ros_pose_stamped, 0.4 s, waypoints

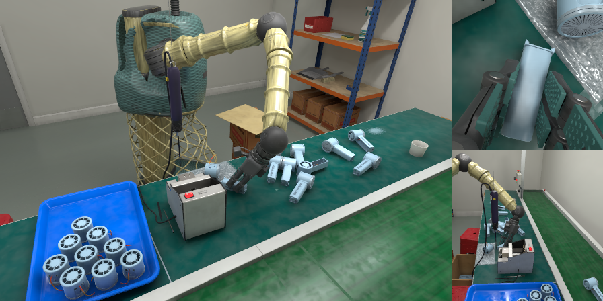R 541 -633 35, -50 7 -86, 13 99 0, 28. Camera 721 -1447 672, -22 82 -52, 96 28 2
pose: {position: {x: 0.5405, y: -0.6333, z: 0.0345}, orientation: {x: -0.063, y: -0.963, z: -0.017, w: 0.260}}
gripper: {position: 0.0280}

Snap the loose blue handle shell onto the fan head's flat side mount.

pose: {position: {x: 0.5413, y: -0.6335, z: 0.0690}, orientation: {x: -0.145, y: -0.954, z: 0.031, w: 0.259}}
gripper: {position: 0.0154}
